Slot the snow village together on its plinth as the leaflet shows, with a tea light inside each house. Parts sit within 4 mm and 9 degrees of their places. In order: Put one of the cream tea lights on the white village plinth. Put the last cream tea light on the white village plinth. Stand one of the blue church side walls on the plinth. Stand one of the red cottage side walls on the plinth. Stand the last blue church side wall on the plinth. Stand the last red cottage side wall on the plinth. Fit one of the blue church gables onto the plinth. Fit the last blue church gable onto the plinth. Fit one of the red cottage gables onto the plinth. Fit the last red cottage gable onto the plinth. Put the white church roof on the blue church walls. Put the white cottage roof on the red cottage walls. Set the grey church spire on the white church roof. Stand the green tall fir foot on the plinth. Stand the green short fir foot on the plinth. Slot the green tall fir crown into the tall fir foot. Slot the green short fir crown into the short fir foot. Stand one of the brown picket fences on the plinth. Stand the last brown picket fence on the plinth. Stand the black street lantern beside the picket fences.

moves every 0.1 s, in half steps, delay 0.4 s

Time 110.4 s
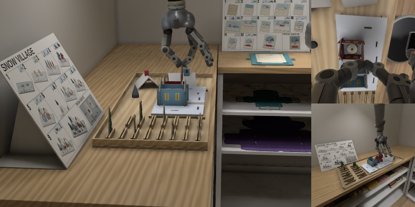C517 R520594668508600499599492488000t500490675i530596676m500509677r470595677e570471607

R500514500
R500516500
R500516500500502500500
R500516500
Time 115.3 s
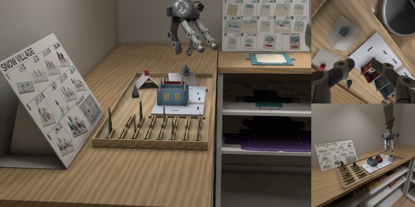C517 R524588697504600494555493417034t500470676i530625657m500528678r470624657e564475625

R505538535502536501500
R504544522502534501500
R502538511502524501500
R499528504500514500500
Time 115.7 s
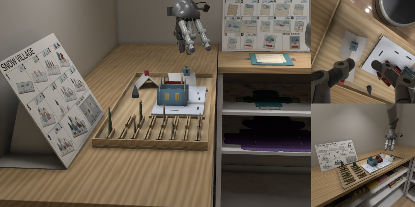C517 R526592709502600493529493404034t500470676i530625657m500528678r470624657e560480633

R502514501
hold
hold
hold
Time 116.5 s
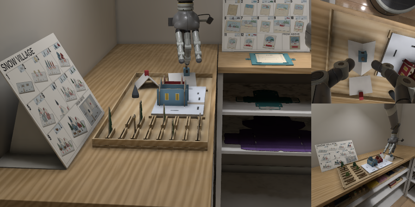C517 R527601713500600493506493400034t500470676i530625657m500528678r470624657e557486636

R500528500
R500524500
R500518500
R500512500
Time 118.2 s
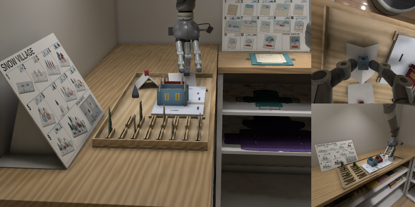C517 R527610713501600493506493400021t500476676i530625657m500520678r470624657e555490638

R500498500t500528486i500492506m500458475r500491508
R501488498t500529486i500492506m500458476r500492506
R499476497i500492506r500492506
R498462489501502498500i500492505r500494505
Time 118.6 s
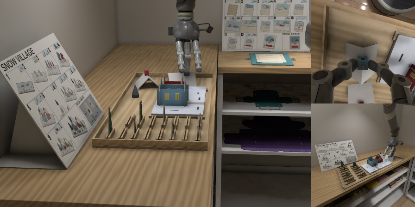C517 R527610713501600493506493400016t500479675i530622659m500518677r470622660e555490638

R497450476501504498500t500527487i500492505r500498502
R494442452499504497500i500492505
R490440433499506497500i500492505r500499500
R486446418501506496500i500492505e524466429
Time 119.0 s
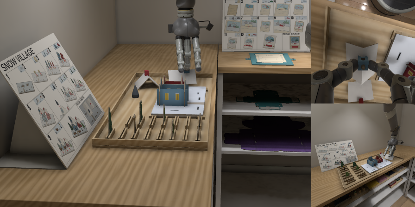C517 R527605712501600494506494400015t500479675i530612667m500518677r470609670e556487636

R484454409501506496500i500492504e525470428
R483462404498506496500e530470431
R486466401498506496500
R486470401499506494500i500497501
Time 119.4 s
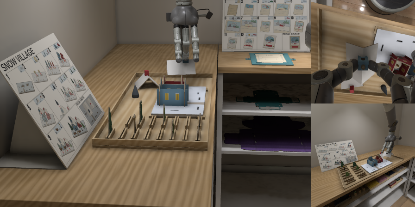C517 R525592699502600494501494400015t500479675i530602673m500518677r470604673e561479623

R484474399499508494500
R484478399498506496500
R484484399498506496500
R484498402498506496500
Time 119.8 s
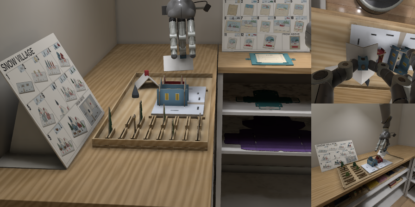C517 R521585677504600494496494400015t500479675i530596676m500518677r470602674e569472608

R485512412499506497500
R491526436499504497500
R494536459499504497500
R496536481
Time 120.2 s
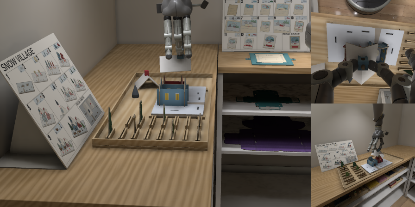C517 R518581655507600493491494401015t500479675i530595676m500518677r470602674e576470596

R499526494
R502512501
hold
hold
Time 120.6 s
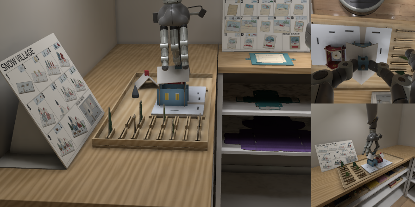C517 R516588645508599494488495401015t500479675i530595676m500518677r470602674e575473591

hold
R500504500
R500508500497502501500
R500510500
R499508502500500500500
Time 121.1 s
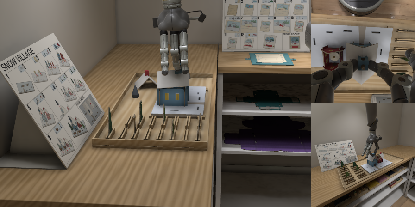C517 R516590645508599493488494401015t500479675i530595676m500518677r470602674e575474591

R497504501
R494502501
R497504501501500503500
R502508501500500507500
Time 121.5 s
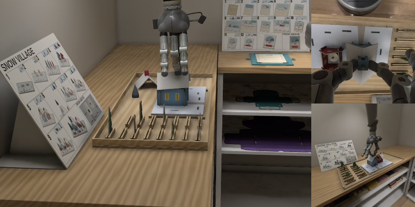C517 R516592645508599492487493401015t500479675i530595676m500518677r470602674e574474592

R506510499500500510500
R508512498502500511500
R506510499502500508500
R503508499501500506500
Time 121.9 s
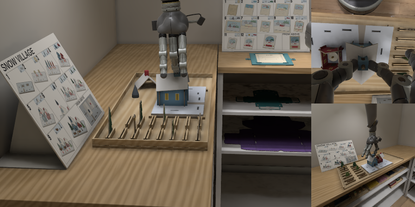C517 R515593645507599493487493401015t500479675i530595676m500518677r470602674e574475591

hold
hold
Rt500521491m500467484r500505497
R500500500t500507498m500488496r500502499
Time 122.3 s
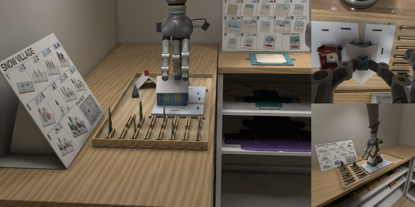C517 R516595644500600493488493401015t500479675i530595676m500518677r470602674e576473590

R500498500t500499500m500501500r500501500
R500496500t500498500m500502500
R500496500t500497500m500503500
Rt500496500m500503500r500498501
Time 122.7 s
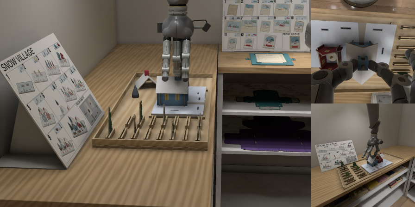C517 R517595645499600494488494401015t500479675i530595676m500518677r470603674e576473590

Rt500494500i500514493m500506500r500511493
Rt500496500i500520489m500505500r500513491
Ri500522486
Ri500516489r500509493
